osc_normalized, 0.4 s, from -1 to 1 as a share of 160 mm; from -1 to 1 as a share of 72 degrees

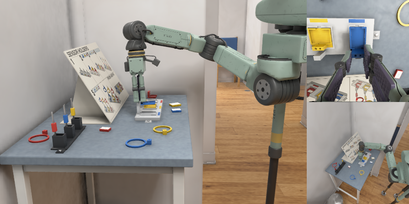R 643 -236 81, -3 10 -99, 32 94 9, 23. Base. Camera 869 892 369, -23 -94 -26, -97 24 -2

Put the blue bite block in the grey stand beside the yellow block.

[-0.003, 0.010, -0.127, 0.000, 0.000, 0.000, 0.71, 0.000, 0.000, 0.000]
